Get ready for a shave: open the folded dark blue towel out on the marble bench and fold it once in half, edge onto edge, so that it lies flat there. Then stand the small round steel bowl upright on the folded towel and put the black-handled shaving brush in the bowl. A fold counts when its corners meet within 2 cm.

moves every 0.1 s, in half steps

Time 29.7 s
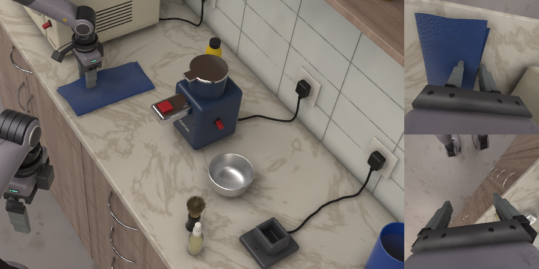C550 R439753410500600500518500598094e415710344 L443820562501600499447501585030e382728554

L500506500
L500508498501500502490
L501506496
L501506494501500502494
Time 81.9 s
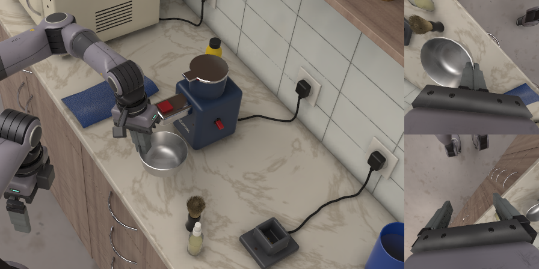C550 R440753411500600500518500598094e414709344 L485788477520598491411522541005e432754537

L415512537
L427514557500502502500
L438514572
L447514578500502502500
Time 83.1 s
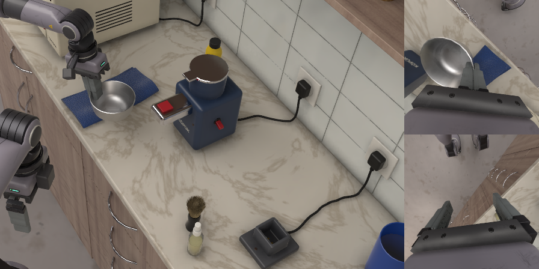C550 R440753411500600500518500598094e414709344 L453795527518598491412520544005e377750558

L488504596500502500500
L488506594
L489514588502502500500
L492528570
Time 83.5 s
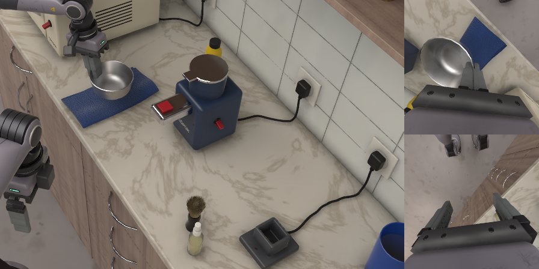C550 R440753411500600500518500598094e414709344 L451797548517598491413520545005e370748557

L495544546e496504499
L497550522500500500500e500506500
L499550506e504506501
L500540500
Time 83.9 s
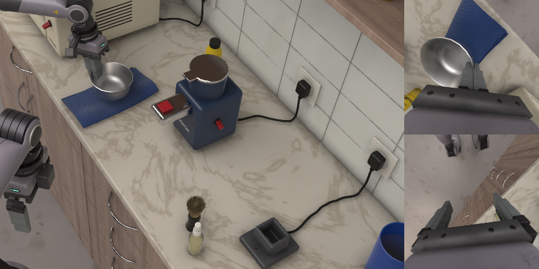C550 R440752411500600500518500598094e414709344 L450807554517598491413519546005e369749557

L500528498
L498514500
hold
hold
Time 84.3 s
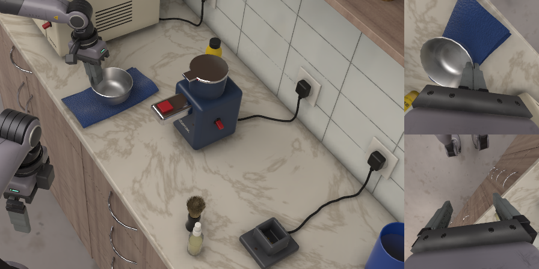C550 R439753411500600500518500598094e414709344 L450811554518598491413520546005e369749557

L500502500
L500502500500500502527
hold
hold
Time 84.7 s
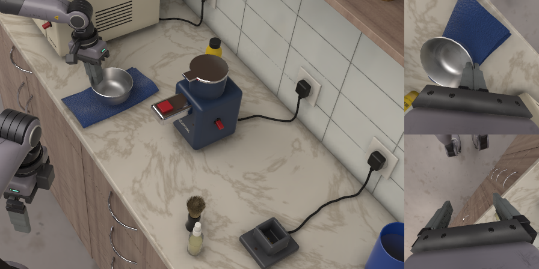C550 R440753411500600500518500598094e414709344 L450811554518598490413520545005e369749557

hold
hold
hold
hold
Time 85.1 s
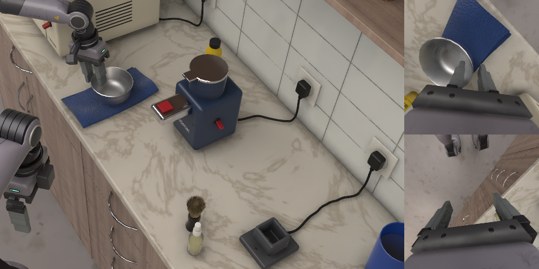C550 R440753411500600500518500598094e414709344 L450811554517598490413520546032e370749557

L498486501
L493464503
L492448498500502498500
L495442488502504499510
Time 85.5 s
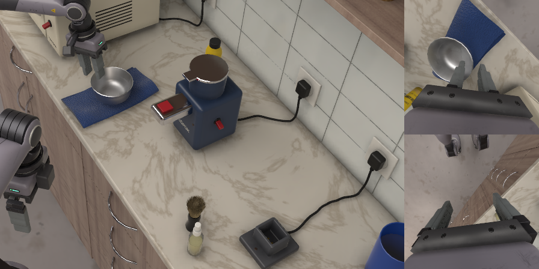C550 R439753411500600500518500598094e414709344 L449803554518598491414520546032e368748557

L504446466503512495500
L515454438507522489518
L521464419508528485500e508506502
L523470411508530483504e514512503
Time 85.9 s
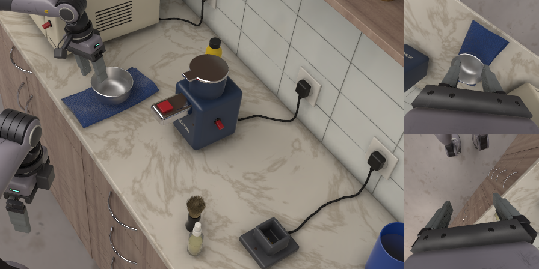C550 R439753411500600500518500598094e414709344 L452794539525597492425524561054e368749557

L526474409508530483500
L530478408508530483500
L532484409508530483500
L534490409510530484500
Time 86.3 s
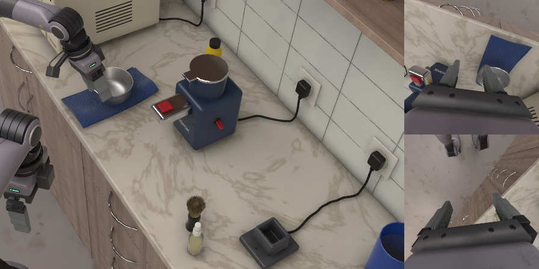C550 R440753411500600500518500598094e414709344 L458789519535593492444527578054e375750558

L536492408508530483500
L537496406508532483500
L537496406508532483500
L539496406508530483500
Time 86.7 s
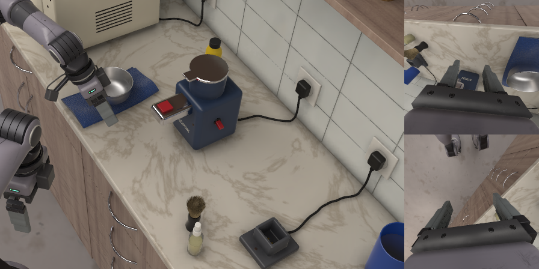C550 R439753411500600500518500598094e414709344 L466788499544589489468527591054e391751557

L542496409508530483500
L547498415510530484500
L554500420510530484500
L561500426508530483500e578506465
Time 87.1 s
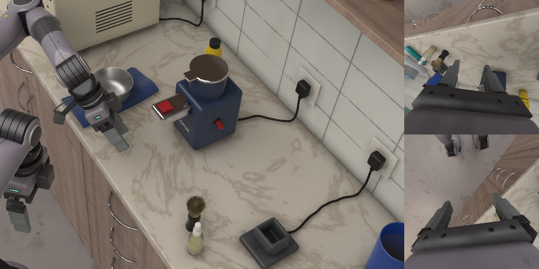C550 R440753411500600500518500598094e414709344 L477788480552584484492523597054e411754551

L568502430508530485500e570504463
L575502436508530483500
L578506440508530483500
L579506443508530483500
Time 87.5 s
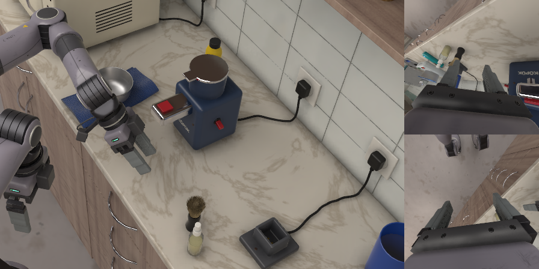C550 R440753411500600500518500598094e414709344 L493789466557579477517516597054e426756542

L577508444510530484500
L572516449510532484500
L562528457508530483500
L553540465508528485500
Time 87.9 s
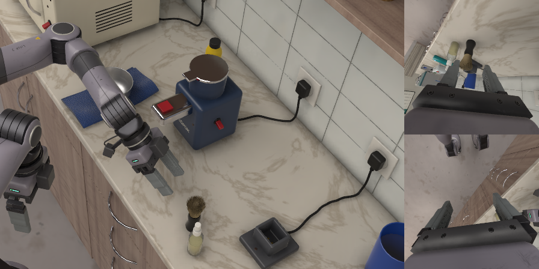C550 R440753411500600500518500598094e414709344 L507793455560574469540506591054e435759533

L539548474507524487500
L526548486505520489500
L514534493504512493500
hold
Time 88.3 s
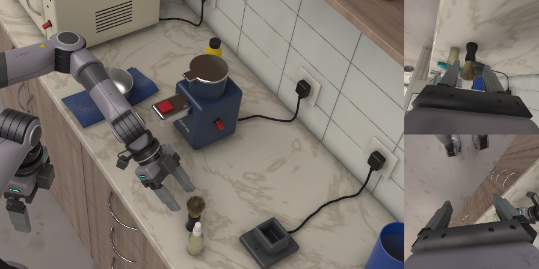C550 R440753411500600500518500598094e414709343 L512801452561571464551500586054e437763530

hold
L500500502498500500500
hold
L500500500500500500500
hold
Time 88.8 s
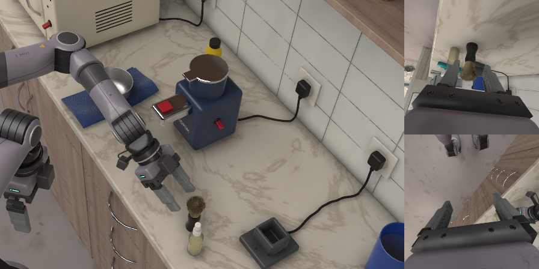C550 R440753411500600500518500598094e414709343 L512801452561571464551500586054e437763530

hold
L505510497
L514524491
L522536487
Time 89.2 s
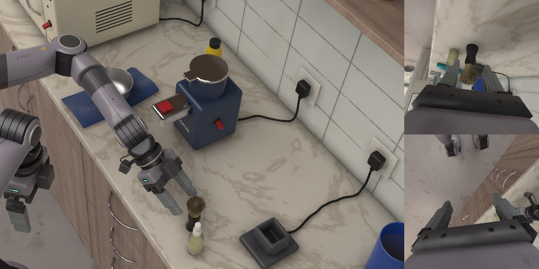C550 R439753411500600500518500598094e414709343 L515805450561571464551500586054e438764528

L524538485
L523534483
L522532485
L522528487
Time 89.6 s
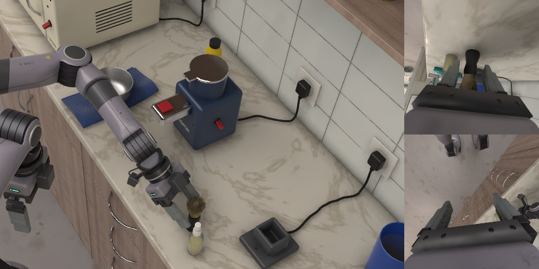C550 R440753411500600500518500598094e414709344 L520812447561571464551500586054e441768523

L522526487
L514518491
L507508497
hold
hold
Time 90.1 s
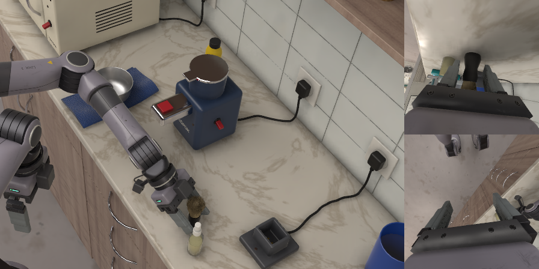C550 R440753411500600500518500598094e414709344 L522815445561571464551500586054e443770520

L500500500500500500493
hold
hold
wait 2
L500500500500500500493
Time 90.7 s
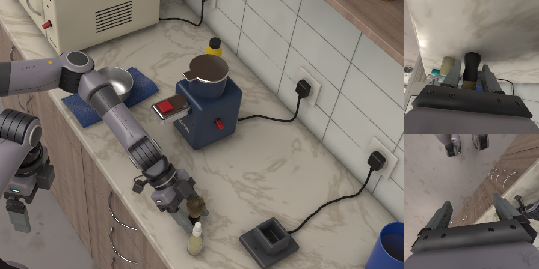C550 R440753411500600500518500598094e414709343 L522815445561571464551500586047e443770520

hold
L500500500500500500493
hold
L500500500500500500493
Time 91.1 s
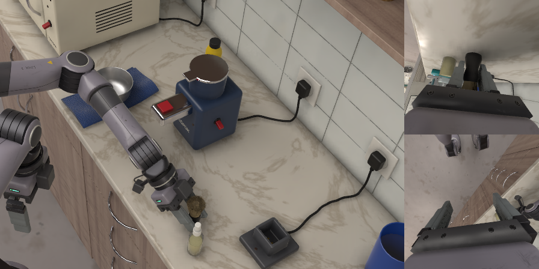C550 R440753411500600500518500598094e414709343 L522815445561571464551500586034e443770520

hold
hold
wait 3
L496488501
L493472504
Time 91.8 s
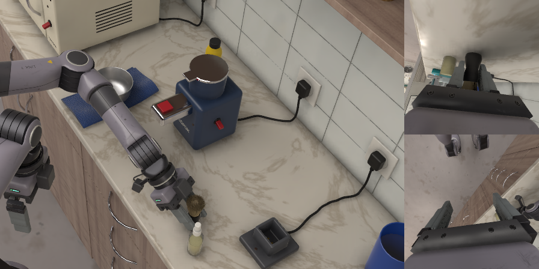C550 R440753411500600500518500598094e414709343 L522814446561571464551500586034e442769520

L490458506
L486452509
L486452507e496472516
L488460505
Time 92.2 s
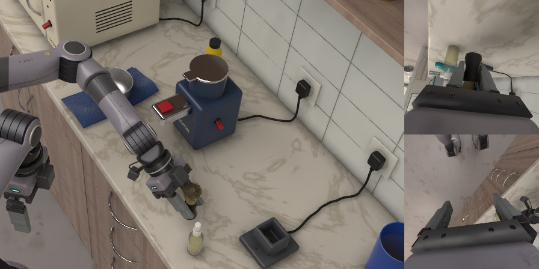C550 R440753411500600500518500598094e414709343 L519804447561571464551500586034e442765523

L493474504
hold
hold
L499498504
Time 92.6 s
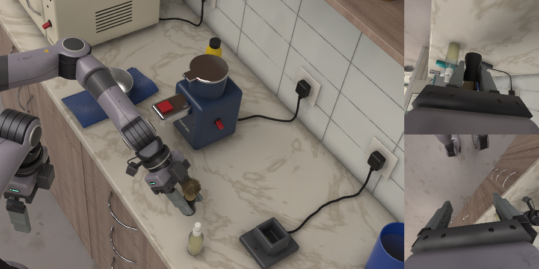C550 R440753411500600500518500598094e414709344 L518802448561571464551500586034e441763524

L481494518500496500500
L463488536500490500500
L447484551500486500500
L436480561500484500500
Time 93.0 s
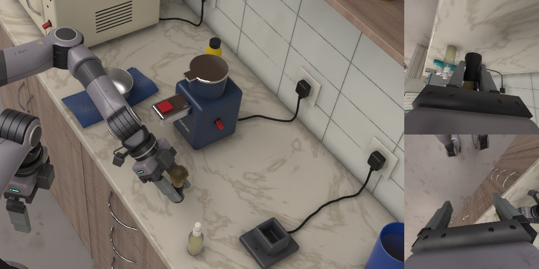C550 R440753411500600500518500598094e414709344 L509799456563571469544500590034e436762532

L429480565500482500500
L429480567500482500500
L432480570500482500500
L435482573500482502500
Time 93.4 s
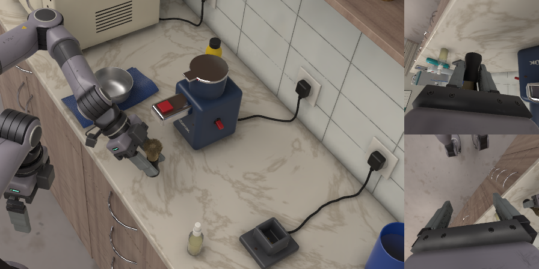C550 R440753411500600500518500598094e414709344 L494794471567570477532500595034e422759544

L439482576500482502500
L442482581500482500500
L447486584500482500500
L451488587500482500500
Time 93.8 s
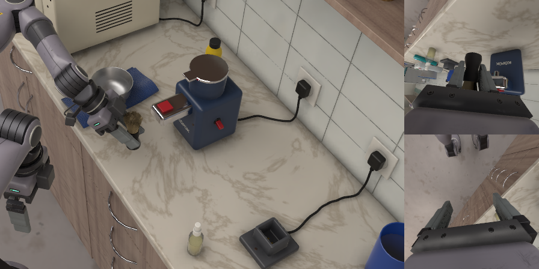C550 R440753411500600500518500598094e414709344 L482791489570570487519500598034e404754554

L454488590502482500500
L456488590500482502500
L459490593500482502500e399482509
L464494592500484500500e403490502
